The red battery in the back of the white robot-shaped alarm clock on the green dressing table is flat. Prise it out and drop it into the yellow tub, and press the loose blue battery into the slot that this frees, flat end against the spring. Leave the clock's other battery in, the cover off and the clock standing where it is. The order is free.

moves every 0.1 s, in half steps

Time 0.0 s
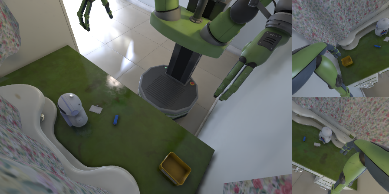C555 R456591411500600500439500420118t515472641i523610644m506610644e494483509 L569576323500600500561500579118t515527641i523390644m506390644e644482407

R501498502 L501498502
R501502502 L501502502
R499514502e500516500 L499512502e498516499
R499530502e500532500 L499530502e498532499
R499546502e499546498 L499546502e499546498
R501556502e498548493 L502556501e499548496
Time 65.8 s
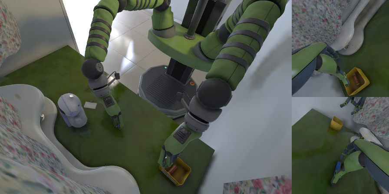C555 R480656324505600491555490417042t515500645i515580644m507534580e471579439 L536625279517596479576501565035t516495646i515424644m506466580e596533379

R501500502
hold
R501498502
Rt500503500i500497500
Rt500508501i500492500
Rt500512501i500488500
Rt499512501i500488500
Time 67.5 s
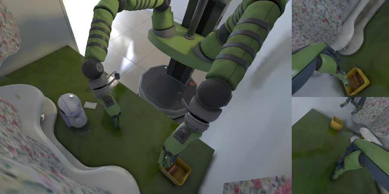C555 R481656324505600491555490417025t516512647i515568644m506535575e471579439 L536625279517596479576501565035t516495646i515424644m506466580e596533379

R501492502
R501478502m501500496
R500464500
R500456500
R499464502m500500496
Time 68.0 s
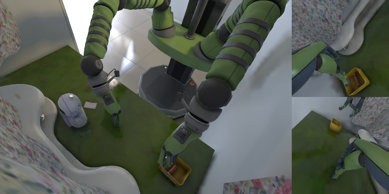C555 R481651324505600491555490417025t516512647i515568644m507536572e472576440 L536625279517596479576501565035t516495646i515424644m506466580e596533380

R501480502
hold
Rm500500497
hold
R499498504499500502500 Lt499503499i500497499
R492496512494502515500 Lt499508498i500491499
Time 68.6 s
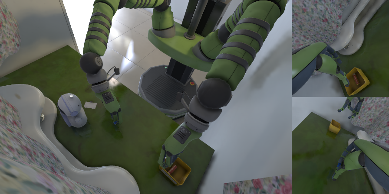C555 R481649324505600491555490417025t516512647i515568644m506536568e472575440 L536625279517596479576501565036t516496646i515423644m506466580e596533379

R485496523486502527500 Lt499513497i500486500
R482494528482504536500 Lt500515499i501484500
R479498530481504540500 Lt500518499i501483500
R480498528481504540500 Lt500518498i500483500
R480498528482504541500 L495496505499500502500
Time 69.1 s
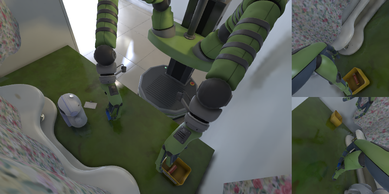C555 R474649329474594477554495416025t516512647i515568644m506536567e474559448 L536625279517596479576501565075t515521643i515395644m506466581e596533379

R480500528482504541500 L464490519506500510500
R480500528482504541500 L430486535513500520500i500499500
R477502529481502540500 L409484543518500526500
R478500527481504538500 L404484546519502528500
R476500527481504540500e627466463 L402482547517502528500
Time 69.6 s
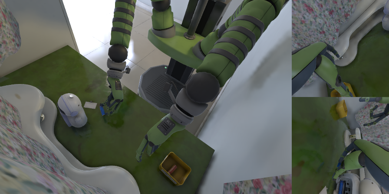C555 R468648334446577466553499415025t516512647i515568644m506536567e494542445 L518622288500599490576506565081t515525642i515393644m506466581e595535378

R476500527482504541500 L404482548517500528500
R474502528482506543500 L401482549516500525500
R474502528482506541500 L402482547516500525500
R474502526480506542500 L402482547514502525500
R475504524483504539500 L402482547514502523500
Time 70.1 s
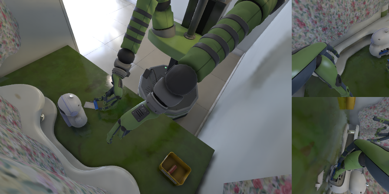C555 R460647340423549458549503413025t516512647i515568644m506536567e520542436 L493619300480598503574513566081t515525642i515393644m506466581e591538376

R485504517488502528500 L402482547514502523500
R493500510494502513500 L402482547514500523500
L402484547514500523500
L401484549514500523500
L402482547514500523500
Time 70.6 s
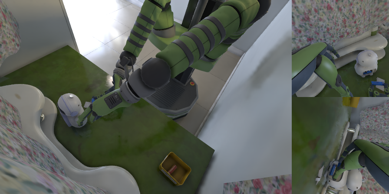C555 R459647341419540457548504412025t516512647i515568644m506536567e527546433 L469615311464592515572517568081t515525642i515393644m506466581e584544375

L401482549514500525500
L401484549514500525500
L409484545514500523500
L440490531
L473494515504500507500
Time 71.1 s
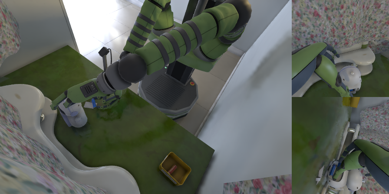C555 R458647341419541457548504412025t516512647i515568644m506536567e527546433 L449611321450583524569521569081t515525642i515393644m506466581e575553374

hold
hold
R500498500
hold
hold
L504498501
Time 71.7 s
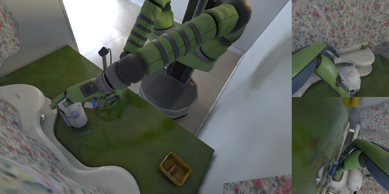C555 R458647341419541458548504412025t516512647i515568644m506536567e527546433 L449611321450583524569521570081t515525642i515393644m506466581e575553374

hold
hold
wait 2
Li501499500m500500505
Lt500501500i504498500m499496524
Lt500502499i506497500m498472550
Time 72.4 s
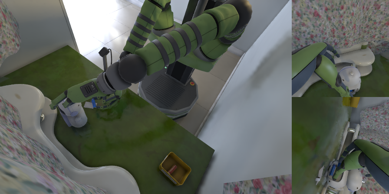C555 R459647341419541457548504412025t516512647i515568644m506536567e527546433 L449611321450583524569521570081t515526642i516392644m506467590e575553374

Li507498500m500437553
Lm501436536
Lt501501500m502454511
Lm501478501
Lm500490499
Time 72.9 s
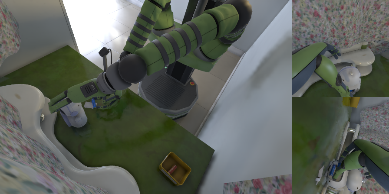C555 R458647341419541457548504412025t516512647i515568644m506536567e527546433 L449611321450583524569521570118t515528641i523390644m506394644e575553374

L499502504t500495502i500502500m500503499
R499498502 L484524512i500505500m500504500
R496500501 L469550522m500505500
R494502498 L461562527t500495501i500504500m500505500
R494502498498500499500 L467558522i500504500
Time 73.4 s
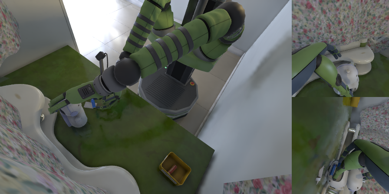C555 R458648341419541458548504412025t516512647i515568644m506536567e526546432 L444619324450583524569521569111t516522643i523395644m506397644e571557374

R496500499 L475542516t500496500i500504500m500505500
R496500499 L483530510t499497499i500504500m500505500
R496500499 L490516507t499497500i500504500m500505500
R496500499498500499500 Lt500497502i500504500m500505500
R496500499 Lt500497502i500504500m500505500
